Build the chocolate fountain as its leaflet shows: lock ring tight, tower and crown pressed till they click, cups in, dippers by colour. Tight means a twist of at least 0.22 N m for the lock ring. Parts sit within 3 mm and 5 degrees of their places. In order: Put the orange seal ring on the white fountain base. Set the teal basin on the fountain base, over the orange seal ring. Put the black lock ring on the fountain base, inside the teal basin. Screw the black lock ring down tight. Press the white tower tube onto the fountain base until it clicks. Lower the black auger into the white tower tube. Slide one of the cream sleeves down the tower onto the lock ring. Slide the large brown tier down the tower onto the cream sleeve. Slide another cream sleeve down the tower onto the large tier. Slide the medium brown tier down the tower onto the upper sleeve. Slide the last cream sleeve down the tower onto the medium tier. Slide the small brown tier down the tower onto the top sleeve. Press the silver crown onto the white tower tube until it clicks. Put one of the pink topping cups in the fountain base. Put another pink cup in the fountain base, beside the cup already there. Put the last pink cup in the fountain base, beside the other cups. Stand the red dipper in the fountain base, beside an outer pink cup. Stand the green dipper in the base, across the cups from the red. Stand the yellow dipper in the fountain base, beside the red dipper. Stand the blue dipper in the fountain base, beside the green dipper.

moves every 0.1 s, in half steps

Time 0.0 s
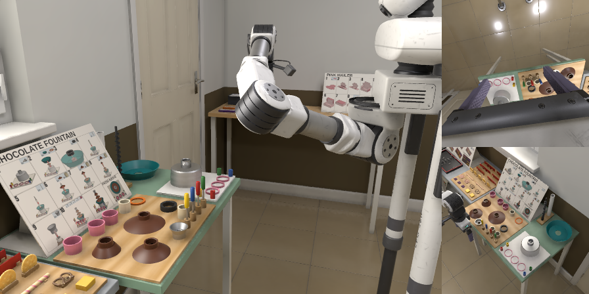C517 R531559515499600499473499404110e522536433

hold
R500496500
R500484500e500484500
R500470500e500470500
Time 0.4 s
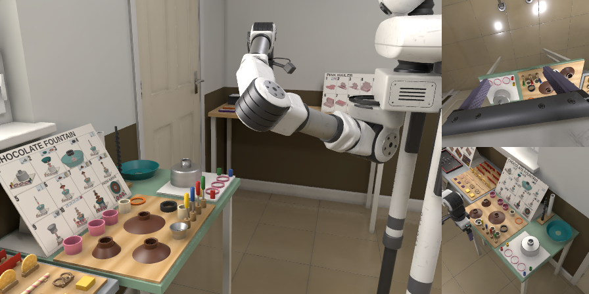C517 R531556515499600499473499404110e523534433

R500458500e500460500
R500450500e501454503
R500450500e501454503
R500458500e500458500
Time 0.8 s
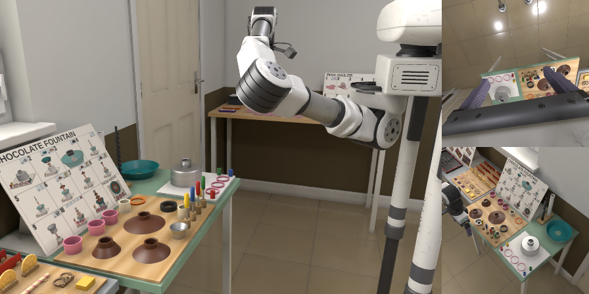C517 R531546515499600499473499404110e523525433

R500462500e500460500
R500462500e500460500
R500460500e500460500
R500460500e500460500
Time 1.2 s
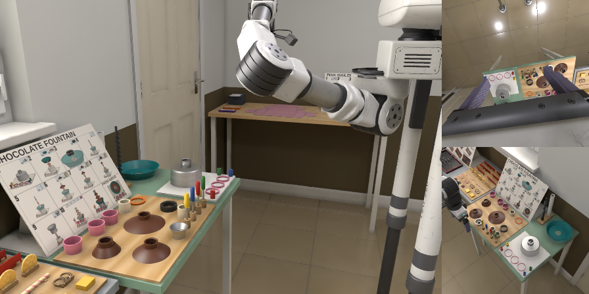C517 R531537515499600499473499404110e523516433

R500460500e500460500
R500460500e500460500
R500466500e498462499
R500480500e499472497
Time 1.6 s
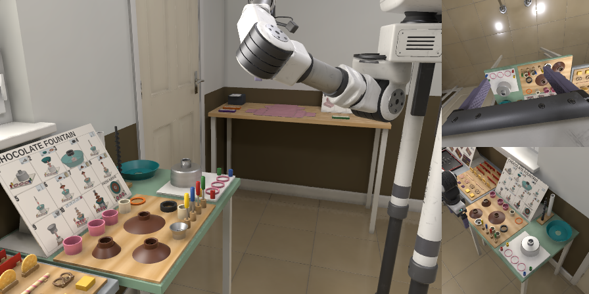C517 R531529515499600499473499404110e523507433

hold
hold
R500498500
hold
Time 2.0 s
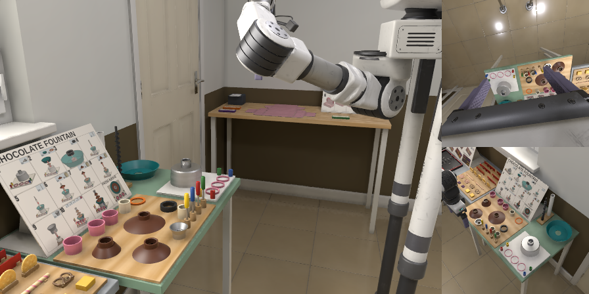C517 R531529515499600499473499404110e523506433

hold
B502500500
B511501500
B524503500
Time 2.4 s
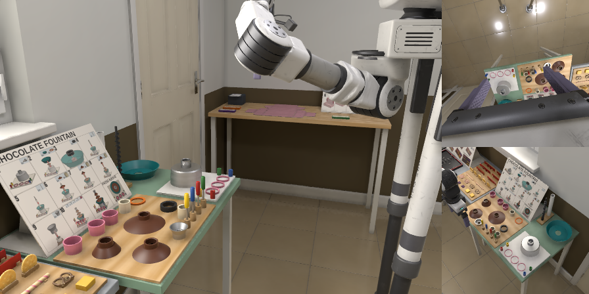C517 R529528515499600499473499404110e521506433

B538505500
B549506500
B557507501
B559507501
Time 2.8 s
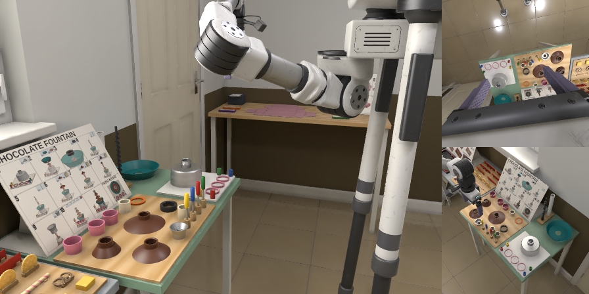C517 R506529519499600499473499404110e501506436

B558507500
B553506500
B544505500
B532504500
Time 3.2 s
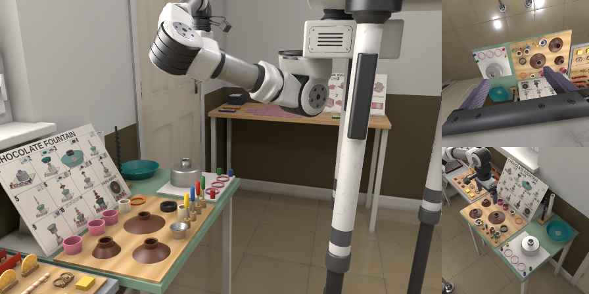C517 R484529522500600499473499404110e478506440

B518502500
hold
hold
hold
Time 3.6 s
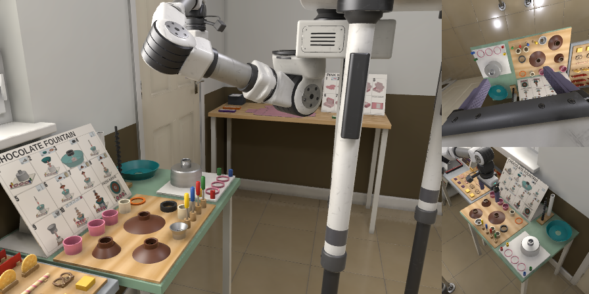C517 R482529523499600499473499404110e473506440

hold
hold
hold
hold
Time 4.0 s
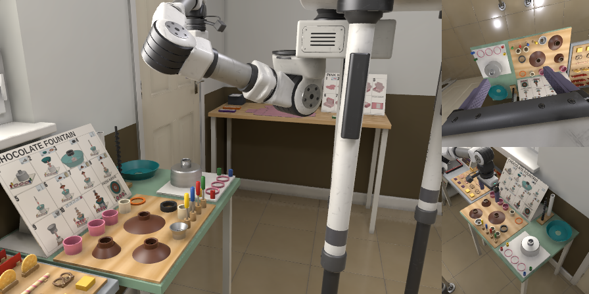C517 R482529523499600499473499404110e473506440

R492516502500498500464e508492491
R481534505500494500500e515486483
R465556507500490500500e507502485
R454574510500486500500
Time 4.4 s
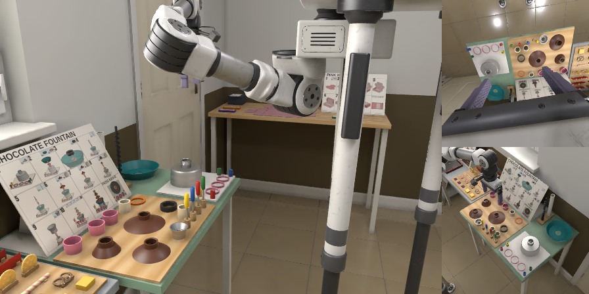C517 R476538524499600499478499402099e475505438

R448586513500484500500
R445592514502482501500
R444592515502482501500
R444592515500484500500
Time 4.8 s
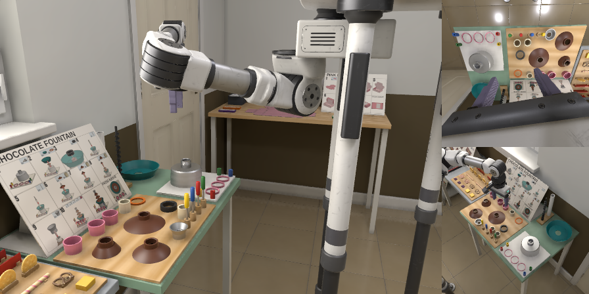C517 R464558527500600499491499400074e472514438

R442594514500484500500
R443594513502482501500
R443592513502482501500
R442592514502482501500
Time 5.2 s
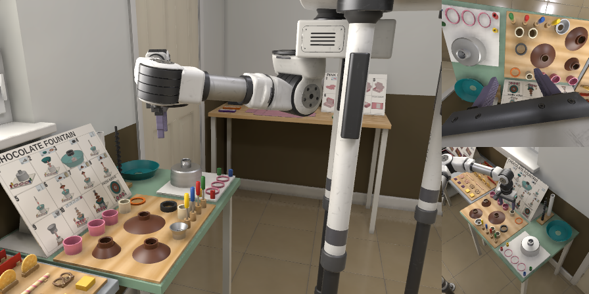C517 R452579529500600499504499400074e468524441

R444594515502482501500
R444594515499482502500
R442594514499482502500
R442592514502484501500
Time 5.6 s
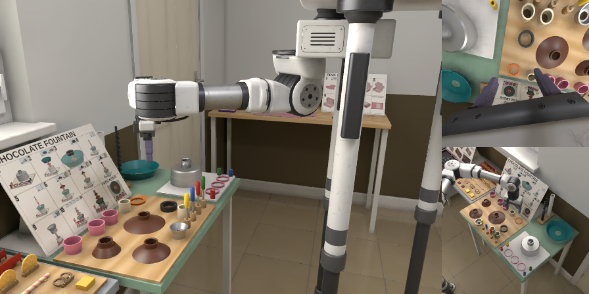C517 R440600532500600499517499401074e465534446

R446592512502484501500
R451590512502484501500
R456586511502484501500
R463578511499486502500
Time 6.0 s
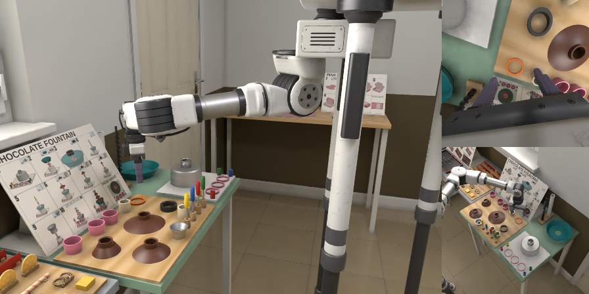C517 R431617534501600500527500404074e464544452

R475560506499488502500
R488542504502492501500
R495520501502496501500
hold
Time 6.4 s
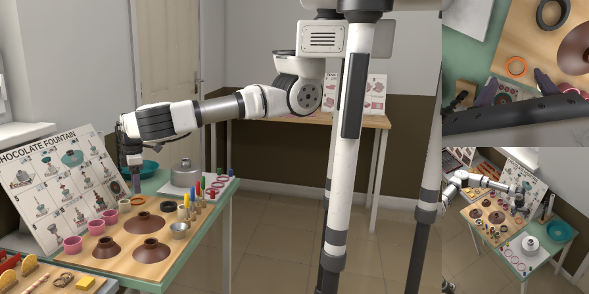C517 R427627535500600500533500406074e463549455

R500500500
hold
R500502500
R501516498
R503532499
R503540499
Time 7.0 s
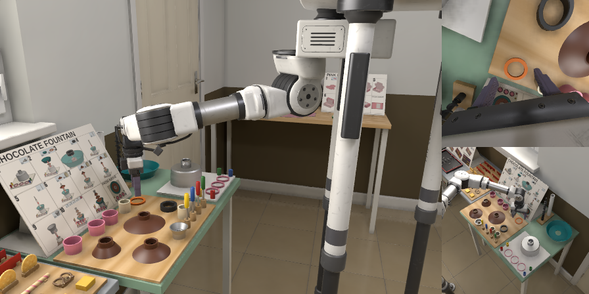C517 R427630535500600500533500406074e464550455

R503542499
R501538498
R500528500
R500516500e502516504
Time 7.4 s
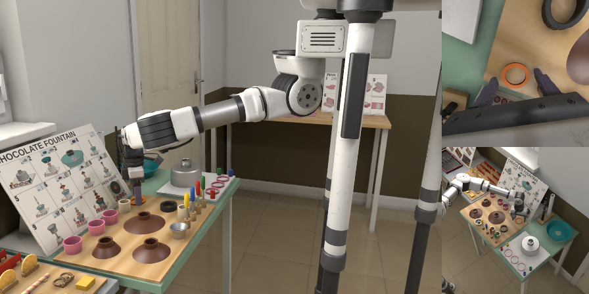C517 R427638535500600500533500406074e464554456

hold
hold
R500498500499500502470
hold
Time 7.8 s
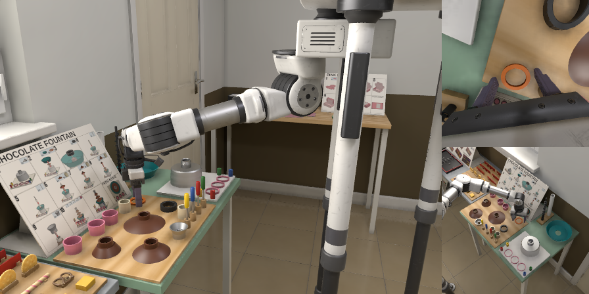C517 R428639535500600499533500406074e464556457

R500500500
hold
hold
hold
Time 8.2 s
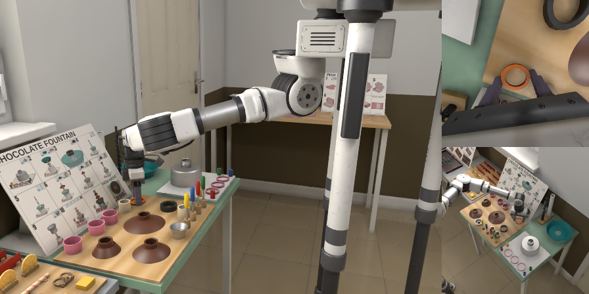C517 R428639535499600499533499406056e464555457

hold
hold
R500498500
R502482501
R504464505
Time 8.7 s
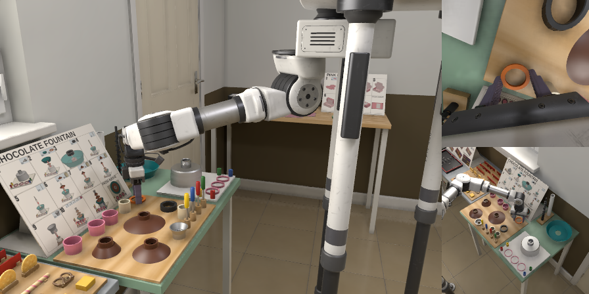C517 R428637535499600499533499406055e464555456

R516446516
R525438529
R526450530
R521470524501498498500
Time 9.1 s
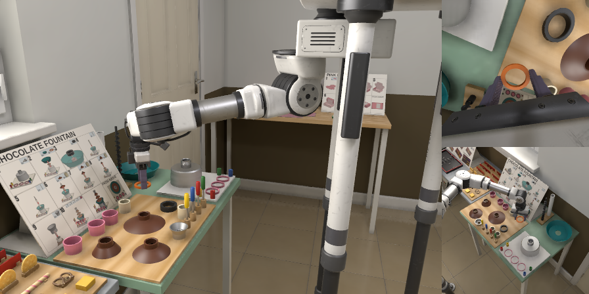C517 R432625541499600499533500406055e463549457

R512488512
hold
R502500501
hold
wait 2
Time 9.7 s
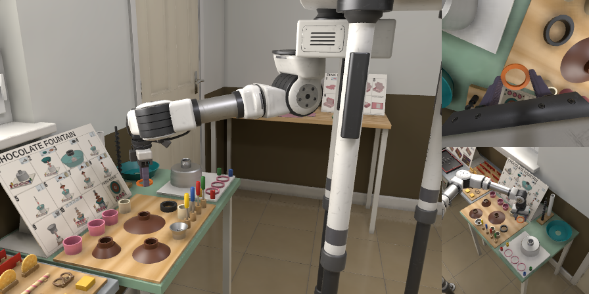C517 R434624542500600500534500406055e463548458

R508494510
R519488523
R533480538
R545474550
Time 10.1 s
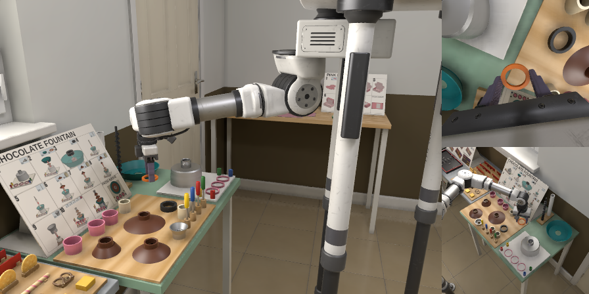C517 R438622546500600500534500406055e462547461

R554468561498498499500
R558466563
R560464567e493492554
R560464567500498500500e495496558
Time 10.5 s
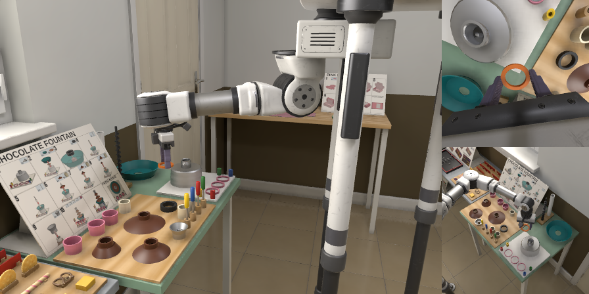C517 R451613562500600499535499406055e460544472

R560468567
R557472565
R554484561
R547496554500498500500
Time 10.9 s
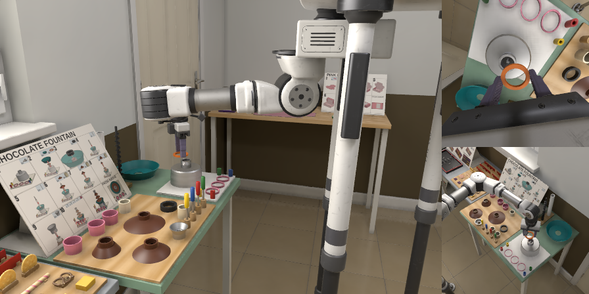C517 R464608576500600499536499407055e460543485

R530512535
R516520516
R506514506
hold
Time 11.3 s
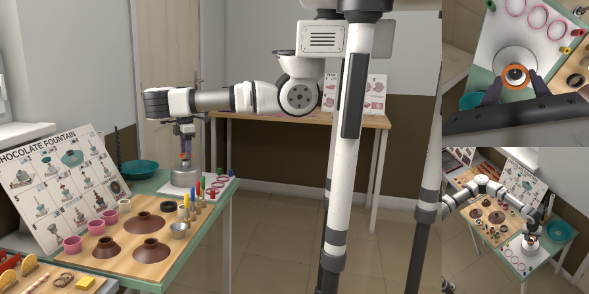C517 R467611580499600499537499407055e460544491

hold
R498510499
R497518501
R499518502
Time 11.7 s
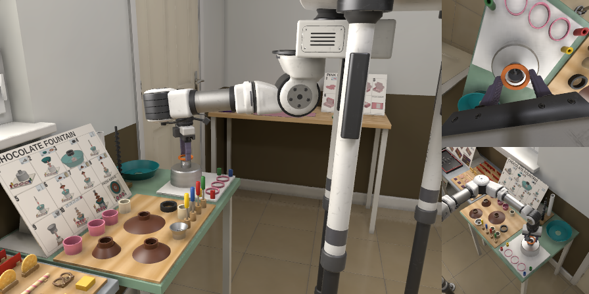C517 R466614580500600499536499407055e461545491

R500516500
R500518500
R500520500
R500524500
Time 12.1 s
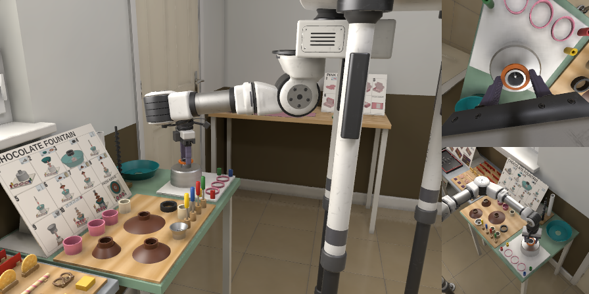C517 R466618580500600499536499407055e461547491

R500528500
R500526500
R500516500
R500506500
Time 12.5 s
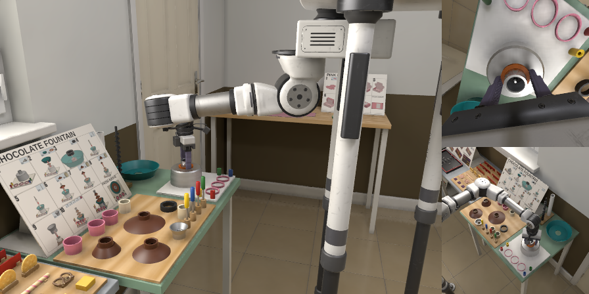C517 R466622580500600499536499407055e461549491

R500502500
hold
hold
R500502500500500500515
R500502500500500500514
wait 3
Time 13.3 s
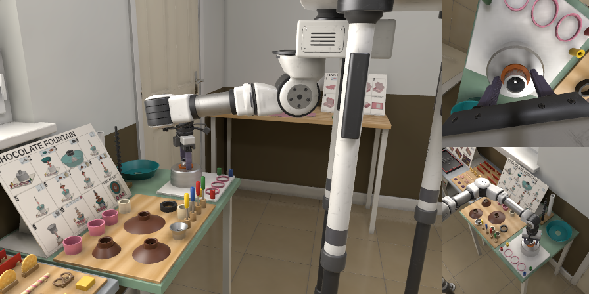C517 R466622580499600499536500407068e461549491

hold
R500490500
R500472500
R495454501502498501500
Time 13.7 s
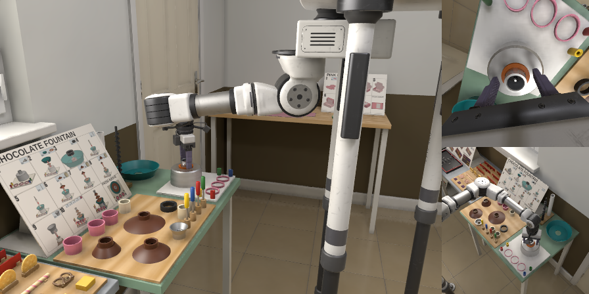C517 R466620580499600499536500407069e461548491

R486444503507494504500
R458448507514490508460
R419464514521484512460
R396484517524482514460e498506468
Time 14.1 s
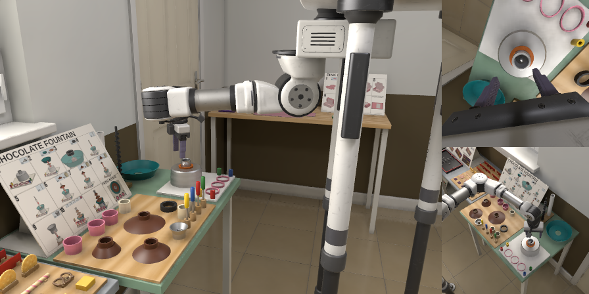C517 R460610581494600507541508409069e460543487

R391498518527480517500e500518469
R400516519529480518500e501526475
R416538519529480518471e503536479
R439558517526480518500e508552479
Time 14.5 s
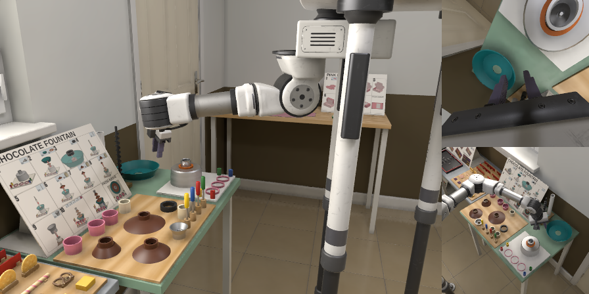C517 R435613585479594526553534422029e460549481

R462570517523482516500e511558486
R480568514521486512500
R489554510515490509500
R495534504509494505500
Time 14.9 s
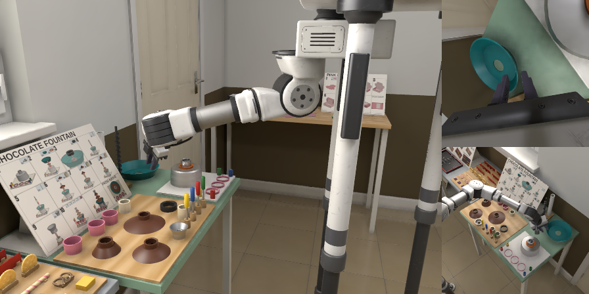C517 R429626588467587537557550434026e462559479

R499514502
hold
hold
hold
R497514505
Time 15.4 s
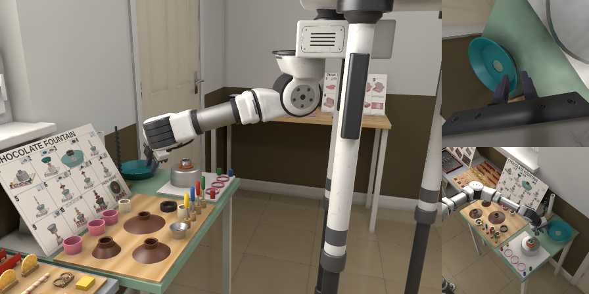C517 R429628588465586537557551435026e463561479

R491526511
R489532514
R488532516
R489530514
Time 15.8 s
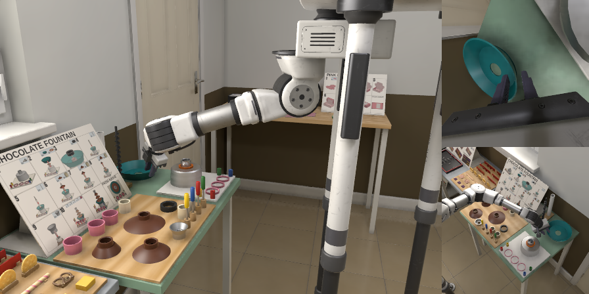C517 R427634591466586537557551435026e464564483

R490524508
R495512504502500501500
hold
hold
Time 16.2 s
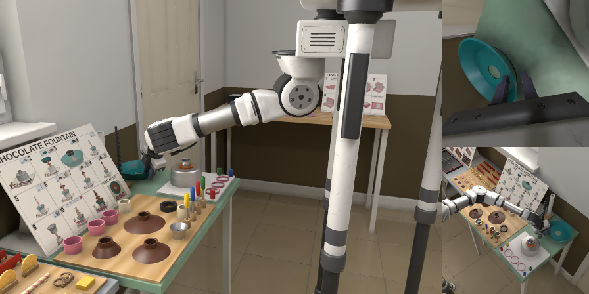C517 R426637592465586538556551435026e464565485

R500500500500500500474
hold
hold
hold
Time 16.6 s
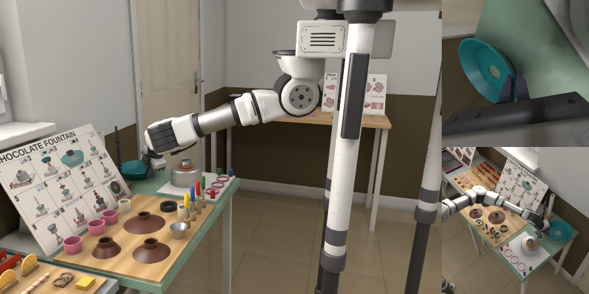C517 R426637593465586538556552436004e464565485

hold
hold
R500502500
R500486500
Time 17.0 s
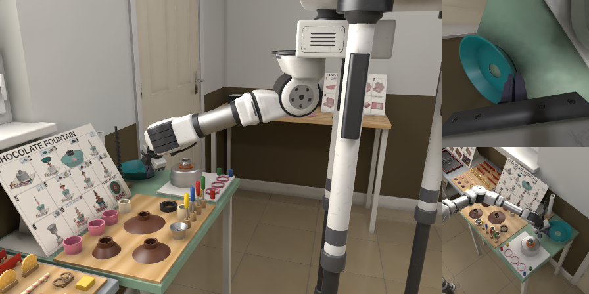C517 R426637592465586539557552436002e464565484

R500466500
R502438501
R503422499
R504434498
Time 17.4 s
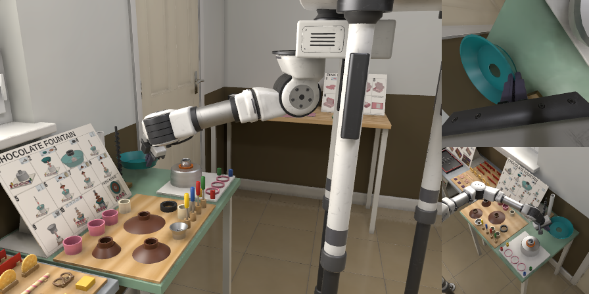C517 R426625592465586538557551435002e462559483

R504456498
R501478498
hold
hold
hold
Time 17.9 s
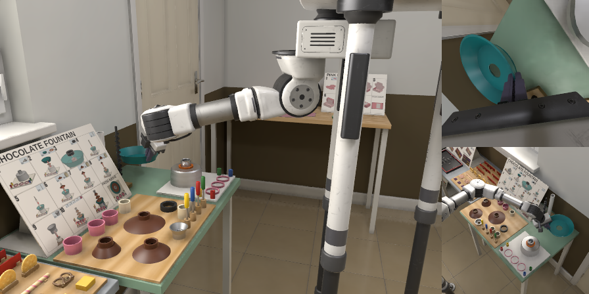C517 R426619592465586538557551435002e462556482

R509484496
R520468491
R542460476502500501500
R568460464
